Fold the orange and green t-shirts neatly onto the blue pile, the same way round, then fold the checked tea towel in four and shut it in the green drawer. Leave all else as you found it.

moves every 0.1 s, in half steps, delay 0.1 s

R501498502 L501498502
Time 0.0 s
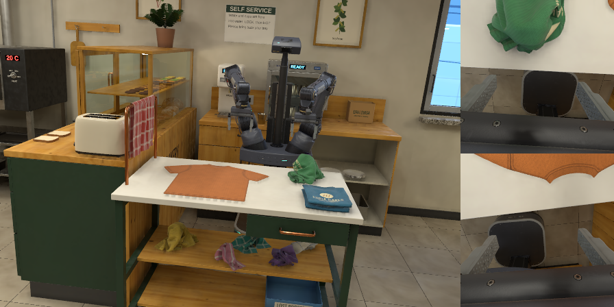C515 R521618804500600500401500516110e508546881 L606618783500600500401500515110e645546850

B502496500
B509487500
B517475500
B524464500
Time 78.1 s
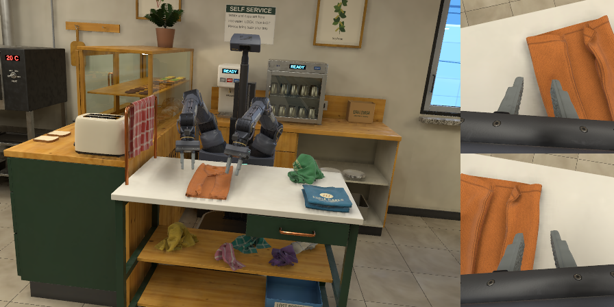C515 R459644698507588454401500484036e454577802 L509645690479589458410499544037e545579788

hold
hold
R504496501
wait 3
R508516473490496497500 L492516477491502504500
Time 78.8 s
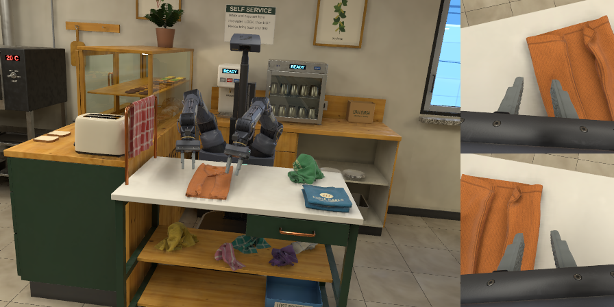C515 R459644698507588454401500484036e454577802 L509645690479589458410499544037e545579788

R516534444482492497500 L480534453483506508500
R519544433480490496500 L477546441481508509500
R519538433478490496500 L479540444480508511500
R519538433476490495500 L478538446480508511500
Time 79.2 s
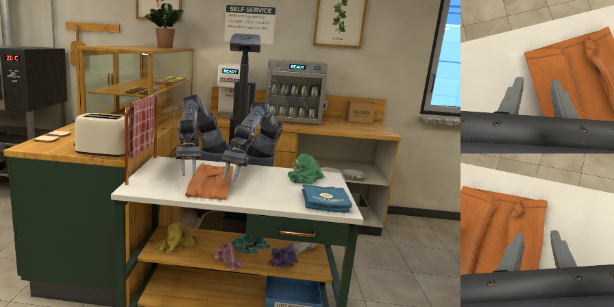C515 R462650688512583446402500479036e454586797 L506651681474583451412500547037e545587783

R520538439479492494500 L479536448480506511500
R511530462487496496500 L487530467488504507500
R504520487 L495520488
R500512500 L500512500
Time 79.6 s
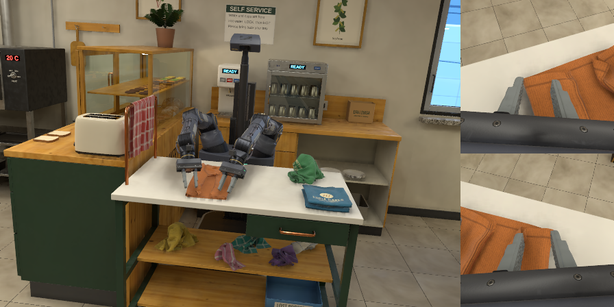C515 R465659675518575436403500474036e456602791 L501659670466575443414500551037e546601778

R499514502 L501516502
R500516500 L500518500
R500516500 L500514500
R502516501 L502514501
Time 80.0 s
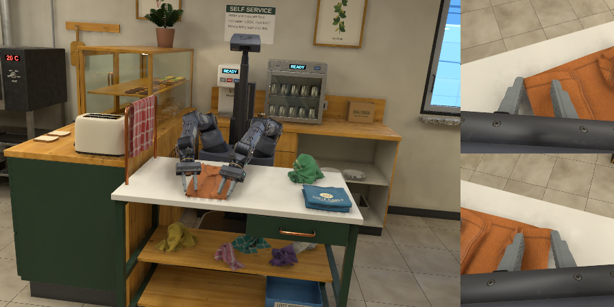C515 R465663674518574435403500474036e456606790 L501663670465574443414500552037e546606777

R502514501 L501514502
R501508502 L501512502500500500497
R501504502500500500494 L501512502500500500493
L501512504
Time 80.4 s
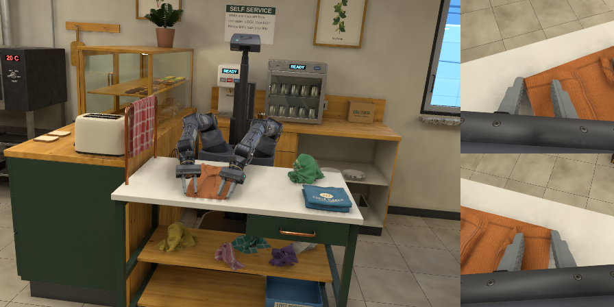C515 R465664674518574435403500474036e456607789 L501664669465574442414499552037e546607776

R503504503502500501490 L501512504501500498492
L501512504
R503504503501500502496 L501512504503500497496
R505504504 L500512506
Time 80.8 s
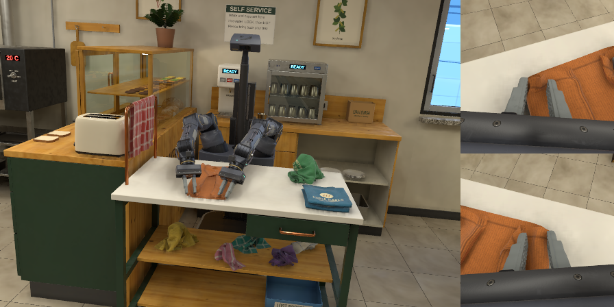C515 R465664674518574435403501474026e456608789 L500664669464573442414499552026e546606777

R505504506500500500495 L500512506501500498495
hold
R503504505501500502495 L501512504501498496496
L500512506
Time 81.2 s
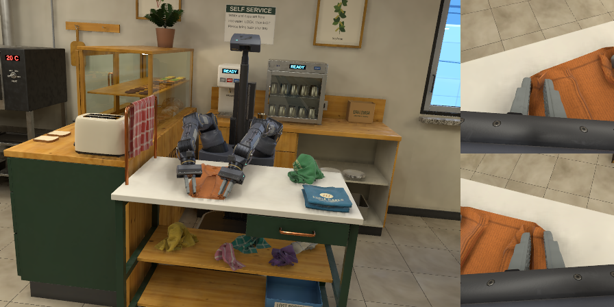C515 R466664674518574435403501474017e456607789 L500664670464573442414499552017e546606777

R503504505502500501497 L500512506502500499496
L500512506
R503504505502500501497 L502512507502500499497
L500512506
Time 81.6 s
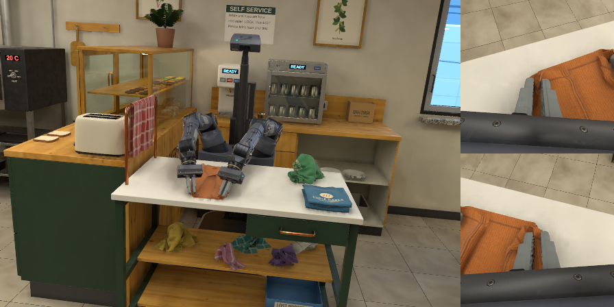C515 R466664674518574435403500474009e457606789 L499664670465573442414499551010e545606777

R505504506 L500512506
hold
L498512508
R503504503500498500490
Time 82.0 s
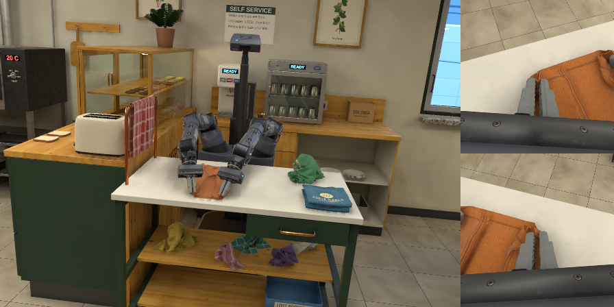C515 R467664674517574435403500474006e457606789 L499664670465573442414499551006e545606777

hold
hold
R501504504
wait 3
R502490513 L502498515
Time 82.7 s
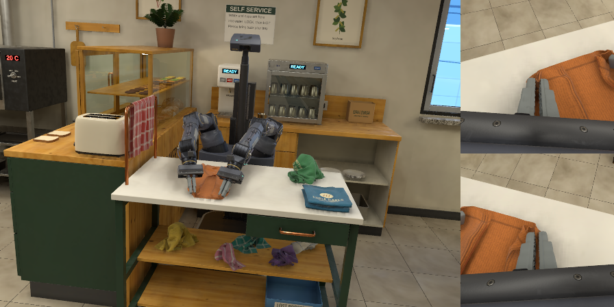C515 R467664674518574435404500474004e457606789 L499664670465573442414500551006e545605777

R504476524 L503482526
R502464528 L504468530
R502460528 L504460530e497446518
R503462526 L502462528
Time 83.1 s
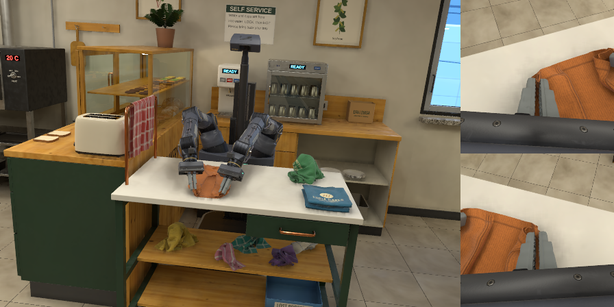C515 R467660678518574435404500474004e455597792 L499661674465574443414499551005e545597779

R503464526 L503464526
R503464526 L505464524
R504466524 L505466524
R502480515 L504478516
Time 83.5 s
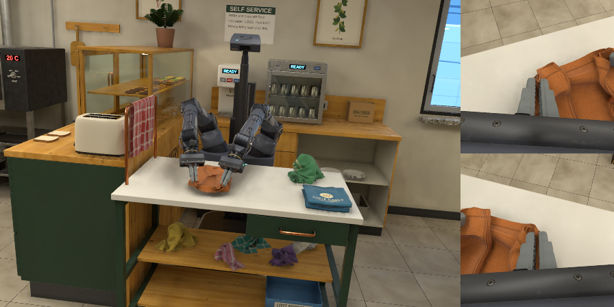C515 R468653683518574435404500474004e453587797 L500653679465574443414499551005e546586784

R501494504
hold
L499500502
hold
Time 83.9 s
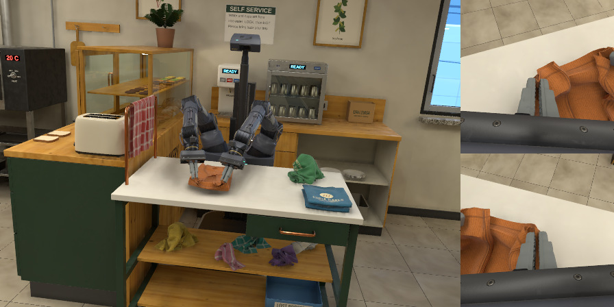C515 R468650684518574435404500473004e453585798 L500651681465574443414499551005e546583785

hold
hold
R498480520499502502500 L505480520
R497462539 L508462538500498500500
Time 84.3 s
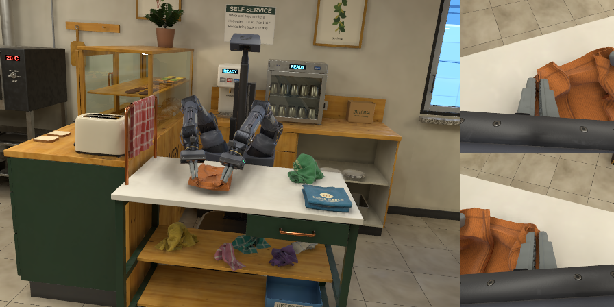C515 R468650685518574435404500474004e452585798 L500651681465575443414499551005e546583785

R497454547500502500500 L508452544
R498458543 L507458541500496500500
R499458541502502501500 L507458540
R498458543 L507456541500498500500
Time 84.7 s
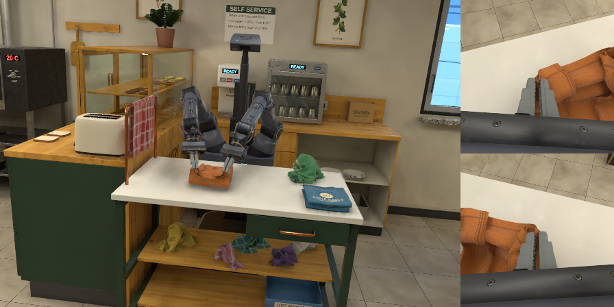C515 R467641694517574435403500475004e451573805 L502641690467574442413499549005e547572792

R499462541500502500500 L509462540501496498500
R500468537500502500500 L506468537
R500470535500502500500 L507470535500498500500
R500470535500502500500 L507472535
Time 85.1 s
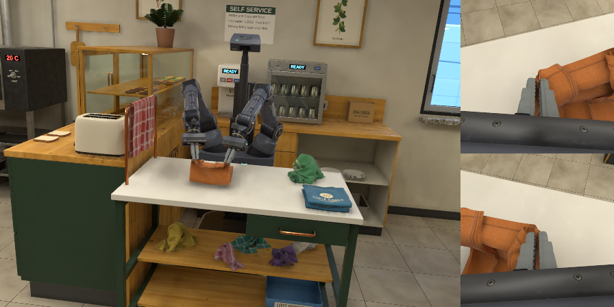C515 R467633702516574435403500477004e450564814 L503634698468574441412500548005e548563801

R500470535 L507470535500498500500
R502470536500502500500 L507470535
R502470538 L507470535500498500500
R499470539 L508472538500496500500
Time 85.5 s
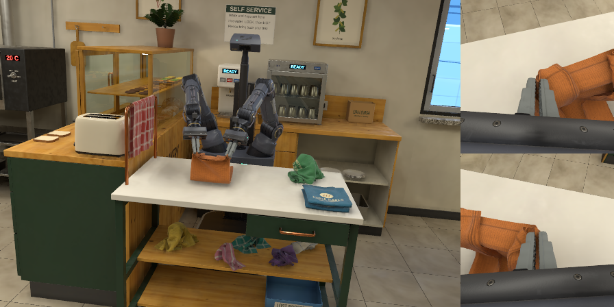C515 R467626711515574434402500478004e450556823 L505627706469574441411500546005e551555810

R500474544502502501500 L508476544
R500478550 L510478551500496500500
R501480554499502502500 L510478553
R500480556499504502500 L508478552500498500500
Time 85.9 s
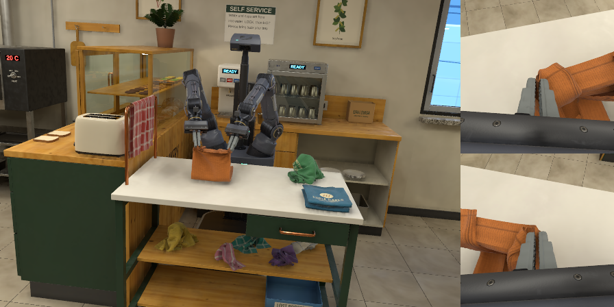C515 R467622719514574435402500479004e450552830 L506622715470574440410499544005e552550817

R501480554 L512480553501496498500
R501482554500502500500 L511484555
R501494554 L507496554500496500500
R503506555500502500500 L507508554
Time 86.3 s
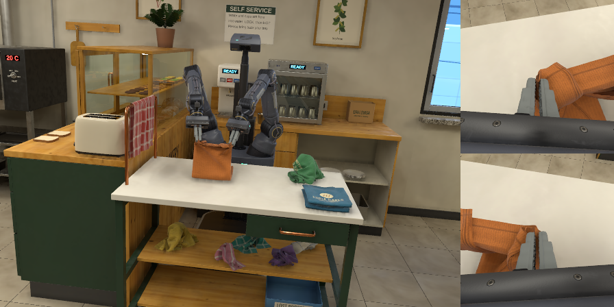C515 R468618731513574434402500481004e450547841 L508619727471574439409500542005e554545827

R503514555502504501500 L507514554501496498500
R505514556 L507514554
R505514556499502502500 L505514556500496500500
R503516555499502502500 L505514554
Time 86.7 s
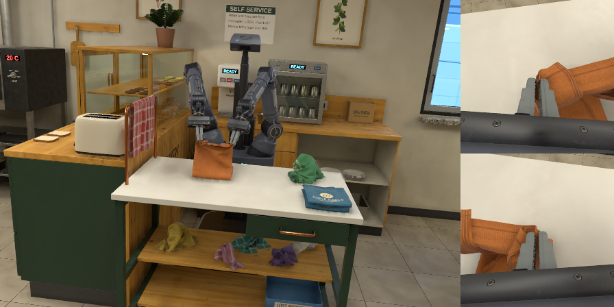C515 R469622744511574434401500483004e449543852 L510622740473574438408500540005e555541838

R503520547500502500500 L505520547
R503524538500502500500 L505526541501498498500
R503528534 L507528535501496498500
R502528536502502501500 L507528535
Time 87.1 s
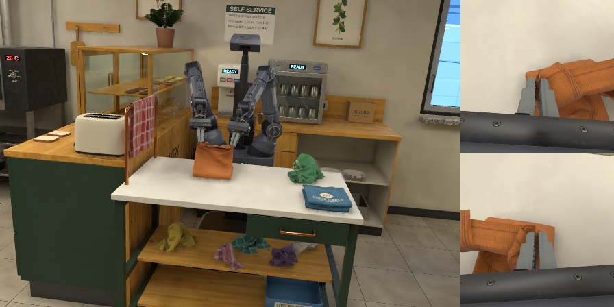C515 R470626752511574434401500484004e449542857 L510627748474574438408500538005e555541843

R502526536500504500500 L504526537500498500500
R502526536 L504526537
R504528537 L504528537500498500500
R502528536501502502500 L507530535501496498500
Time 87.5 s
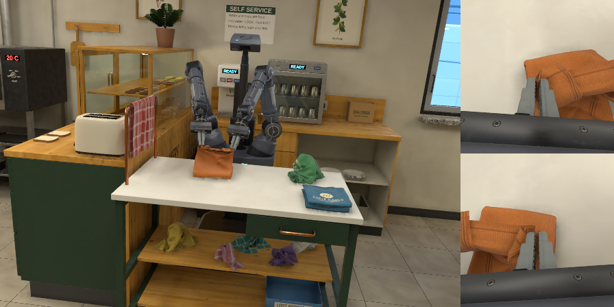C515 R470632760510574433401501486004e450542860 L511633755475574438407499537005e552541847

R502532536 L505532535501496498500
R503536534500504500500 L504534537500496500500
R503536534 L507536535
R502536536 L507536535500498500500
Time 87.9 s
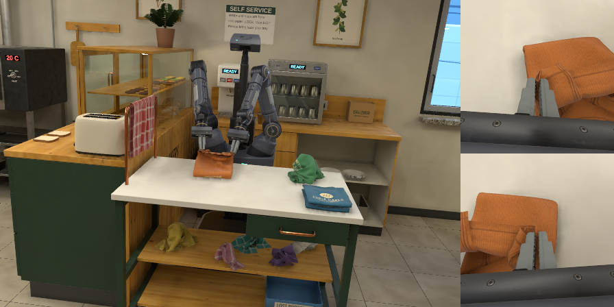C515 R471640767509574433401501487004e456540860 L512640763477574437406500535005e547542851

R502536536501502502500 L505536535500496500500
R501534534501504502500 L505534535
R500520521 L504522522
hold
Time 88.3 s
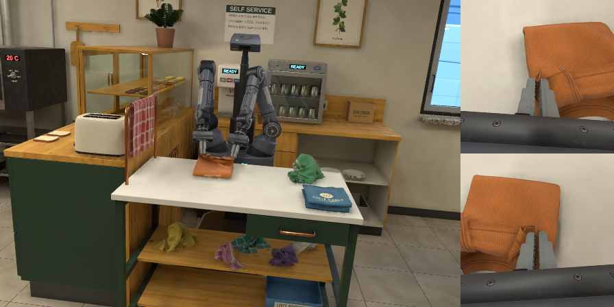C515 R472648774507574434401500489004e471539857 L513648770478574436406500533005e541544854

R499500502 L501500502
hold
hold
R499498502
R500488494 L502488494
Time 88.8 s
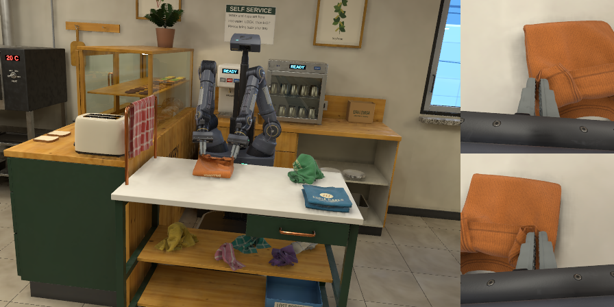C515 R472648774507575434401500489004e471539857 L513648770478574437406500533005e541544854

R497472480 L500472479
R496462470 L498460470
R497458468 L499456466
R497454466 L499456466
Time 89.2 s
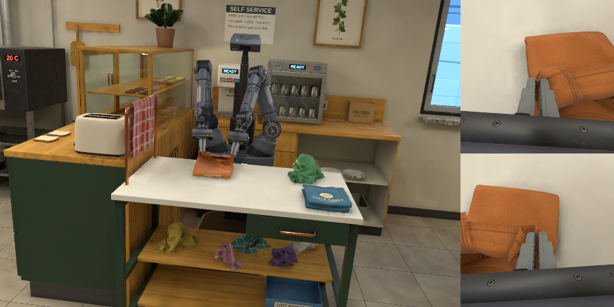C515 R471642769507575434401500489004e464539859 L512642765477574437406499533005e544543854

R497454466 L499458466
R496456463 L498458462
R496454455 L499456454500498500500
R495456451 L497456451
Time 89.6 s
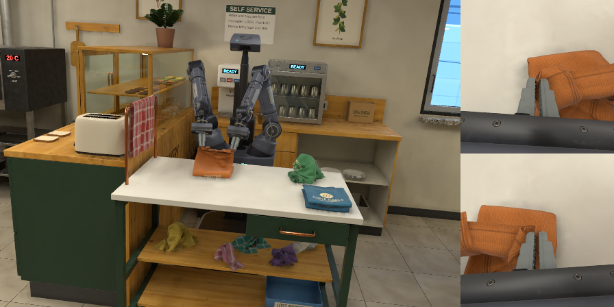C515 R471633761507575434401500489004e453541861 L511633757478574437406499533005e548542851

R496456449 L496456449e502502478
R497456447 L497456447e499504475
R496456449 L498458449
R495462446 L498462448
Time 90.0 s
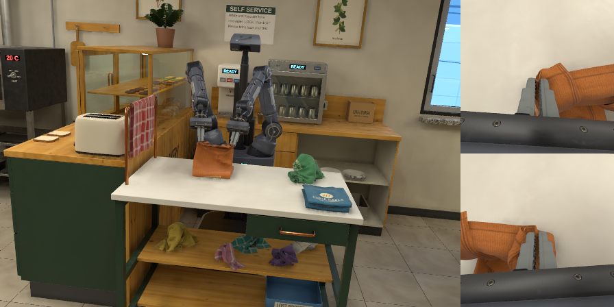C515 R469622748507575434401500489004e452542855 L510623743478574437405499532005e549542844

R495472444 L497472445
R494480442 L496480443
R494480440 L496480441
R496478441 L496480441
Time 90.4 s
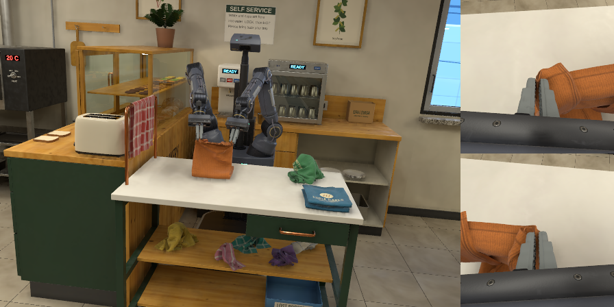C515 R468618737508575434401500489004e452544849 L509618732478575437405499532005e549543838

R496478441 L496480441
R493488444 L496488443
R495504446 L497504445
R496514449 L498516449
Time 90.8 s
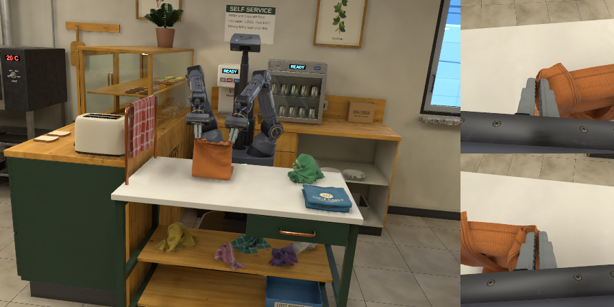C515 R467615724507575434401500489004e454547838 L507615719478575437405499532005e547547828

R494516448 L498518449
R495516451 L495518451
R495518451 L496518449
R497514462 L499514460
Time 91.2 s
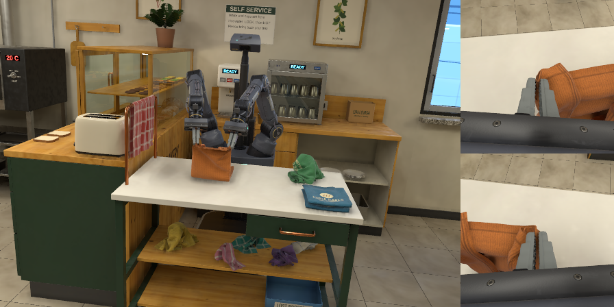C515 R466619712508575434401500489004e455552828 L506619708478575437405500532005e544552818

L501506484
R500496500
hold
hold
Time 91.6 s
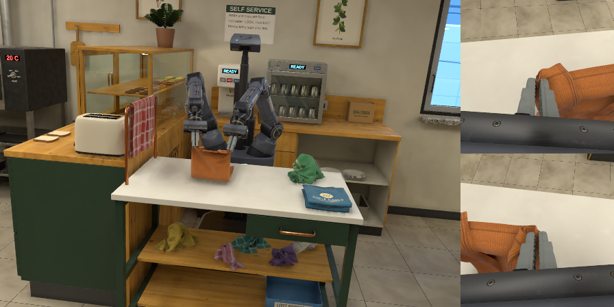C515 R465620708507574434401500489004e455555823 L506621704478574437405500532005e543556813

R502502521496500499500 L505502520498500501500
R503502540494500498500 L505502541496500501500
R504500551494502500500 L506500552494500500500
R505502549494502500500 L505502547493500502500
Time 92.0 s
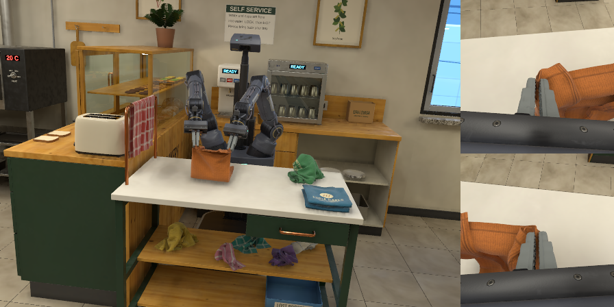C515 R466621714508572432401500489004e454553827 L506621709477573435405500533005e544553816

R504504545494500500500 L508504544493500502500
R502504544496500501500 L506504545496500501500
R503512547498500499500 L506512545
R506520545 L506522545
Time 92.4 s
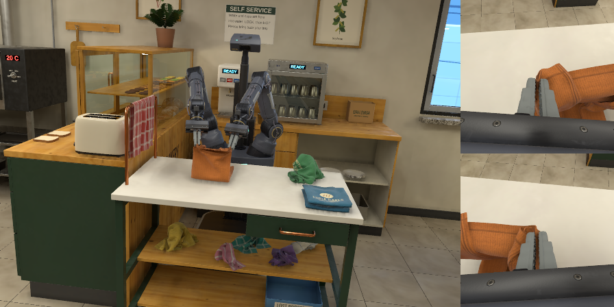C515 R467622724508569429401500489004e454548835 L507622719476570432406499533005e546548825

R504526543 L506524543
R504524543 L506524543
R502524542 L504524543
R502524542 L504526543
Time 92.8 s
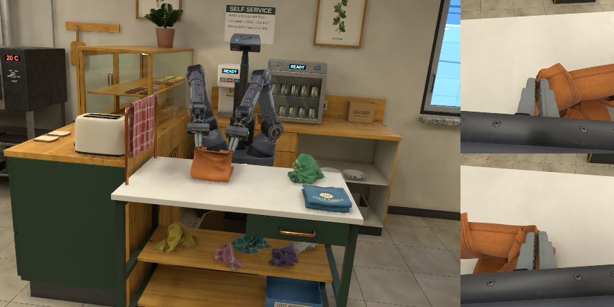C515 R468628733508569429401500489004e454546841 L508628728476570432406499533005e546546830

R503526538 L504526537
R503526532 L505526533
R502528530 L506528531
R502528530 L504528530
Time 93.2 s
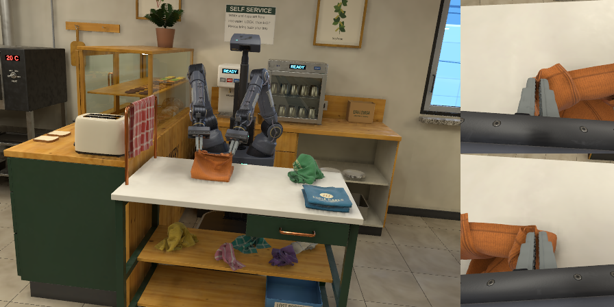C515 R469634740508570429401500489004e456544844 L509634736476570432406499533005e545545834

R504528530 L504528530
R501526532 L506528531
R502526530 L506528531
R502528530 L504526530
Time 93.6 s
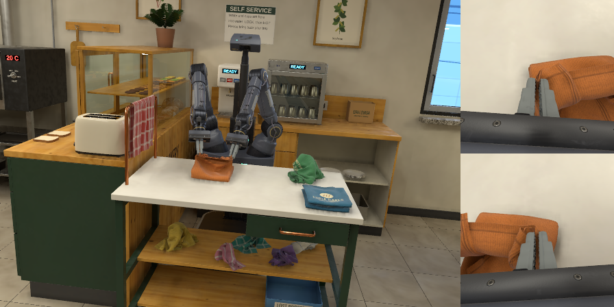C515 R469641747508569429401500489004e459544844 L510641743476570432406500533005e543546836

R502528528 L503528526
R503528526 L503530526
R502528523 L504528524
R501530525 L504528524
